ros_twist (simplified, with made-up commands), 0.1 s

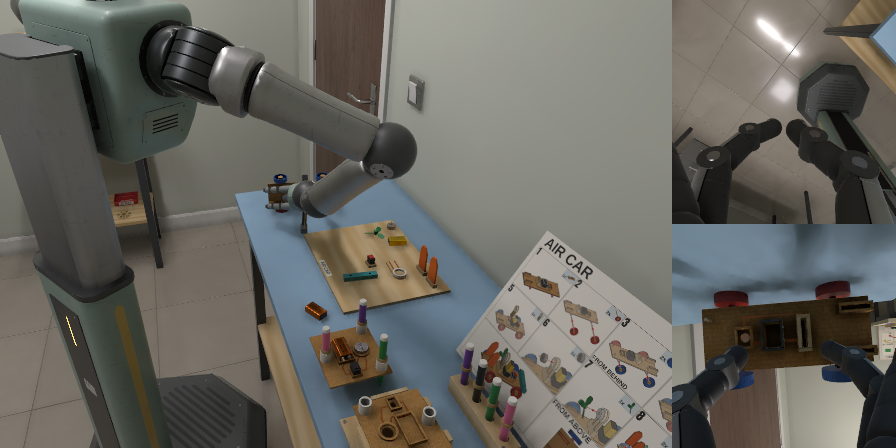R 469 -114 74, 63 61 -48, -69 72 1, 61, tips 0 -40 145, 23 98 133, 0 38 147, -23 102 129. L 376 413 397, 0 0 -100, 0 -100 0, 3, tips 0 11 145, 23 -101 131, 0 -9 146, -23 -101 131. Base. Camera -479 -930 743, 69 51 -52, 60 -80 2

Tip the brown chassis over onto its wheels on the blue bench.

right_twist: {linear: {x: -0.001, y: 0.004, z: -0.003}, angular: {x: 0.00, y: 0.00, z: 0.00}}
right_gripper: {position: 0.061}
right_thumb: {thumb_x: 0.000, thumb_y: 0.000, thumb_z: 0.000}
right_index: {index_x: 0.000, index_y: 0.000, index_z: 0.000}
right_middle: {middle_x: 0.000, middle_y: 0.000, middle_z: 0.000}
right_ring: {ring_x: 0.000, ring_y: 0.000, ring_z: 0.000}
left_twist: {linear: {x: 0.000, y: 0.000, z: 0.000}, angular: {x: 0.00, y: 0.00, z: 0.00}}
left_gripper: {position: 0.003}
left_thumb: {thumb_x: 0.000, thumb_y: 0.000, thumb_z: 0.000}
left_index: {index_x: 0.000, index_y: 0.000, index_z: 0.000}
left_middle: {middle_x: 0.000, middle_y: 0.000, middle_z: 0.000}
left_ring: {ring_x: 0.000, ring_y: 0.000, ring_z: 0.000}
cmd_vel: {linear: {x: 0.000, y: 0.000}, angular: {z: 0.00}}
